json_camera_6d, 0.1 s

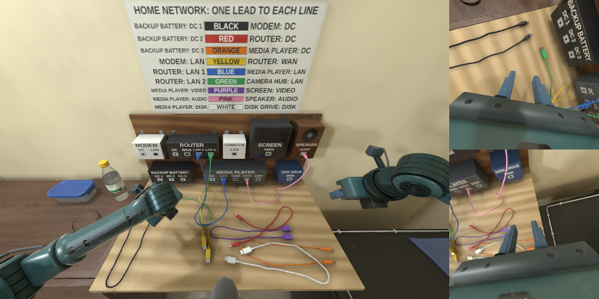R 343 135 463, 0 43 90, 100 0 0, 30. L -209 211 547, -29 45 84, 59 -61 53, 36. Base. Head 0 34. Camera 589, 0 -83 -56
{"right": {"position": [0.343, 0.135, 0.463], "rotation": [-0.001, -0.901, 0.434, 1.000, -0.002, -0.002], "gripper": 0.030}, "left": {"position": [-0.209, 0.211, 0.547], "rotation": [-0.752, -0.653, 0.092, 0.593, -0.607, 0.529], "gripper": 0.036}, "base": [0.000, 0.000, 0.000], "head": [0.001, 0.598]}

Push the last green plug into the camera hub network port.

{"right": {"position": [0.343, 0.135, 0.463], "rotation": [-0.001, -0.901, 0.434, 1.000, -0.002, -0.002], "gripper": 0.030}, "left": {"position": [-0.220, 0.208, 0.591], "rotation": [-0.755, -0.652, 0.073, 0.540, -0.554, 0.634], "gripper": 0.007}, "base": [0.000, 0.000, 0.000], "head": [0.001, 0.597]}
